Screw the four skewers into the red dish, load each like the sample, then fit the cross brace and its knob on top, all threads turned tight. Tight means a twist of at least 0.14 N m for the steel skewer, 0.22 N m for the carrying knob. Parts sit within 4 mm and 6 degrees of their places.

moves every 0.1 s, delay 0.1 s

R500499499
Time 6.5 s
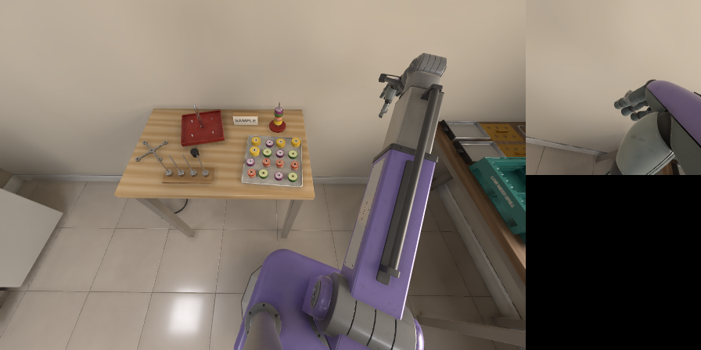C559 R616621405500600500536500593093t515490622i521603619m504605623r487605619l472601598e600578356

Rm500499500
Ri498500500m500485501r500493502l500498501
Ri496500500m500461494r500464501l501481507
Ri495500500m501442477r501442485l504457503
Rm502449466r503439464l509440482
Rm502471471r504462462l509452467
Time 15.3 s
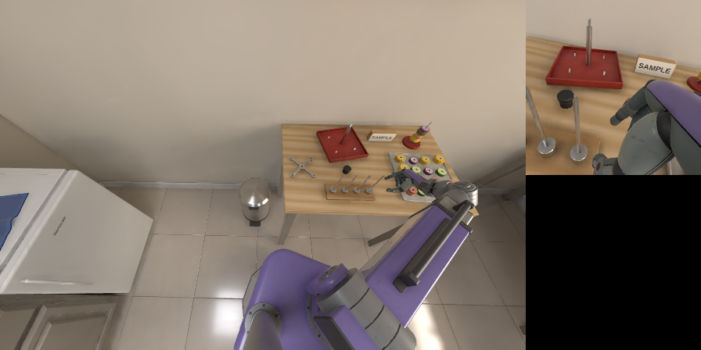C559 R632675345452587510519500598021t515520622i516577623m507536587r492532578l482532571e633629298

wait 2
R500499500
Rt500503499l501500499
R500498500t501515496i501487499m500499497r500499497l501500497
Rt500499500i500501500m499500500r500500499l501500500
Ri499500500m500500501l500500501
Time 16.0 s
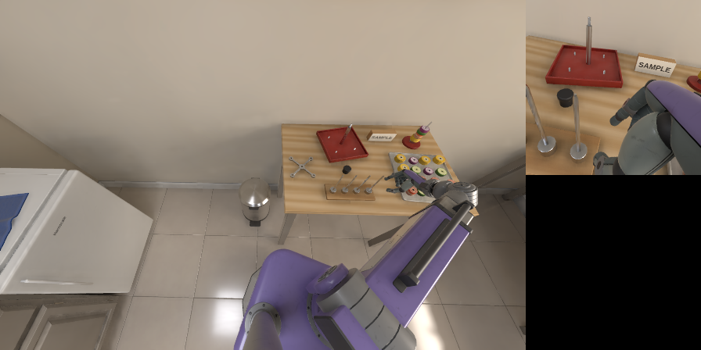C559 R632674346452587509519500598010t516528620i516571623m507536585r492531577l482532569e633629299

Rr500500501
hold
R499501499
R495506500
R491513502
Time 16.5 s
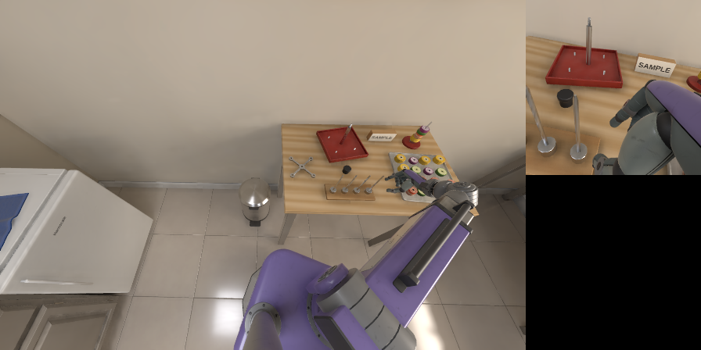C559 R631675346452587509519500598020t515520622i515575623m507536587r492531578l482532570e633629299

R487523503
R486530503
R488528502
R491521502
R495511501
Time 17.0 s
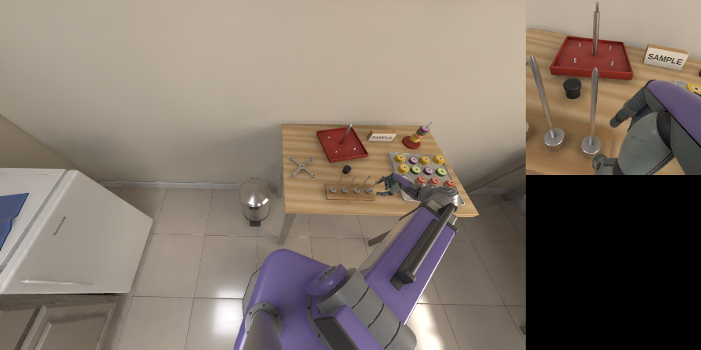C559 R626686347452587509519500598020t515520622i515575623m507536587r492531578l482532571e628639300

R498504500
hold
hold
R496505500
R492510501t500502500i500497500
R490513501t500503500i500494500
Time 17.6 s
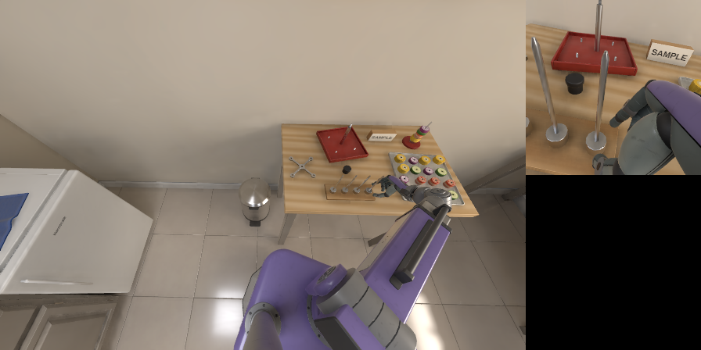C559 R623690347452587509519500598020t515520622i515574623m507536587r492531578l482532571e626642300

R491511501t500503500i500497500
Rt500502500
R498502500i500501500
hold
Rt500503500i501493499
Rt500505500i501492499
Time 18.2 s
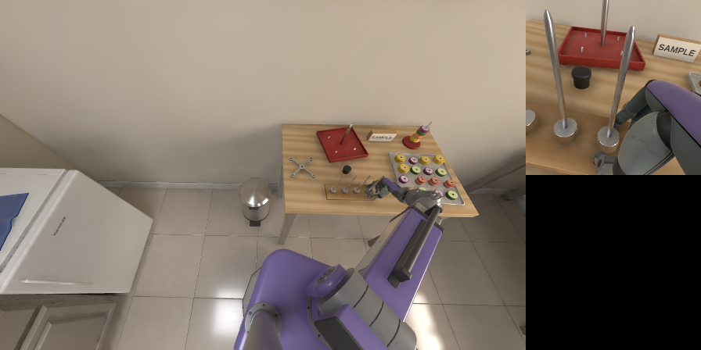C559 R621693348452587509519500598014t515524622i515569623m507536587r492531578l482532571e624644300

hold
Rt500504500i500503500
Rt500503499i500499500
Rt501512496i502489498m500499497r500499497l501500498
Rt502520493i503479495m500498496r500499496l502499496
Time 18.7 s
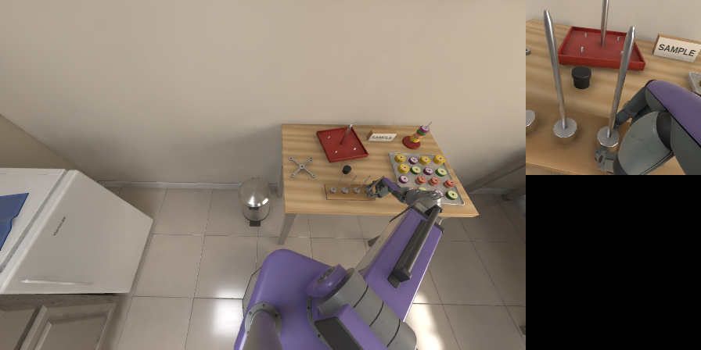C559 R621693348452587509519500598007t515529621i516566623m507536585r492531577l482532569e624644300

Rt502522492i503477494m500498496r500499496
Ri503477493m500498496r500499496l502500496
Rt503522492m500498496r500499496l502500496
Rm500499496r500499496l501499496
Rt503523491m500499496r500499496l501499496
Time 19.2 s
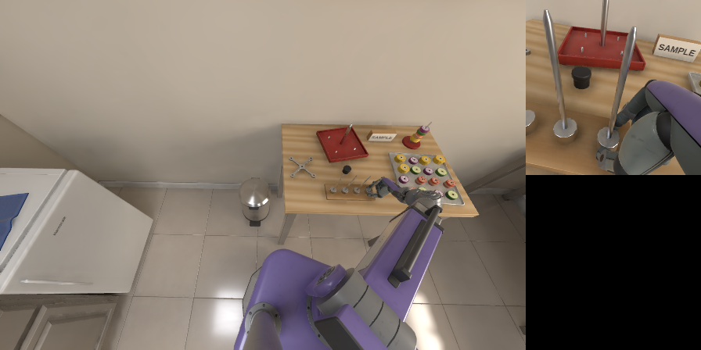C559 R621694348452587509519500598005t515529622i515565622m507533579r492529572l483530563e624644300

Rm500499496r500499496l500499496
R500498500m500499496r500499496
R500492500m500499496r500499496l500500498
R500483500m500499496r500500496l501501498
R500471499
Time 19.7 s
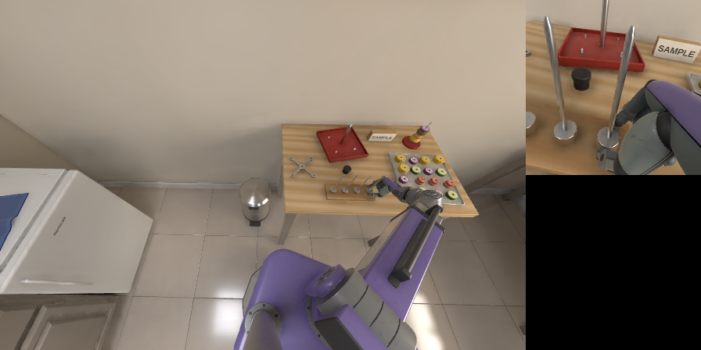C559 R621691348452587509519500598004t515529621i515565622m507532574r492528567l483530558e624642300

R500463499m500500497r500500497l500501499
R500456499500499500500
R500455499
R500459500m500501498r499501498
R500468499
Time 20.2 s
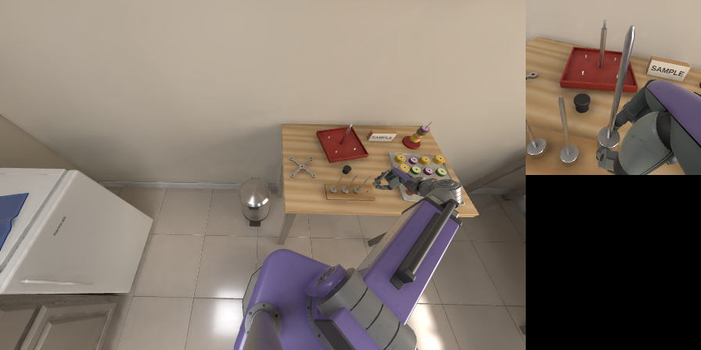C559 R621669348453588509518500598004t515529621i515565622m507532570r492529564l483531557e624626300

R500481500
hold
hold
hold
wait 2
B500497500
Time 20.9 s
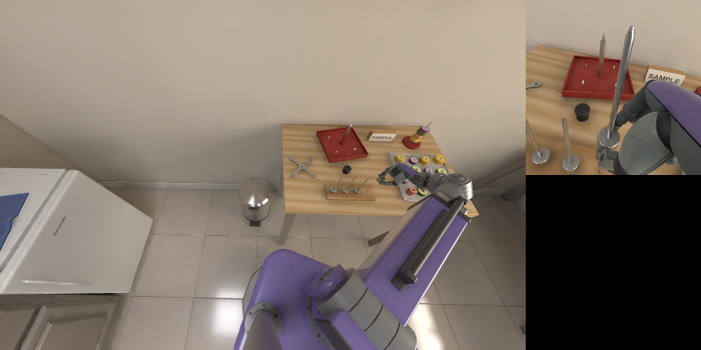C559 R621666348452587509518500598004t515529621i515565622m507533570r492529564l483531556e624622300

B500490500
B500484500
B501487500
hold
R498499500
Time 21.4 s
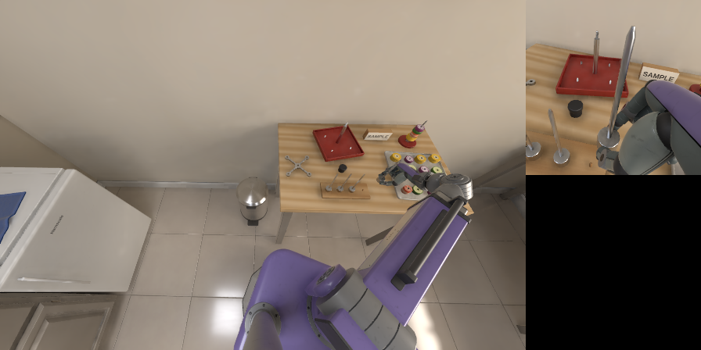C559 R621667348452587509518500598004t515529621i515565622m507533570r492529564l483531556e623622300

R497499500
Rt504522491
hold
hold
hold
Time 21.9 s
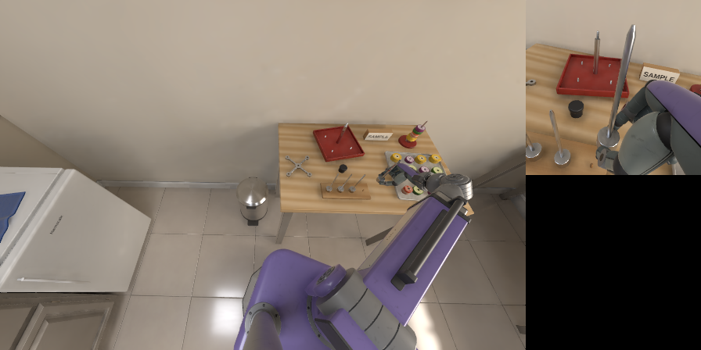C559 R621666348452587509518500598004t516529621i515565622m507533570r492529564l483531556e624622300

R497492507500502500500
R493485515500506500500
R488477527500510500500
R483472536500514500500
R481469544500517500500
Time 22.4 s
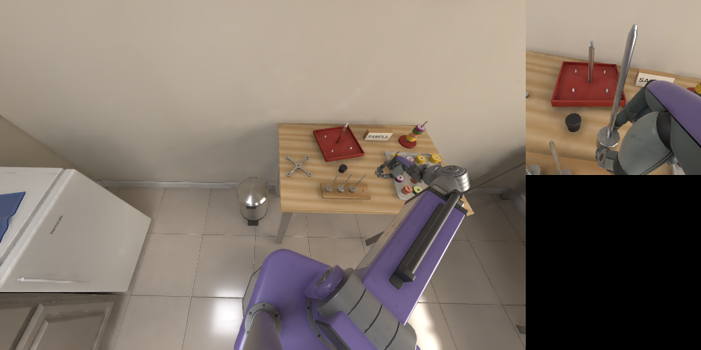C559 R616657360454588515533501595004t516529621i515565622m507533570r492529564l483531556e617616305

R479470546501519500500
R479473546501520500500
R478474545501521500500
R479476544501522500500
R480479542501522500500
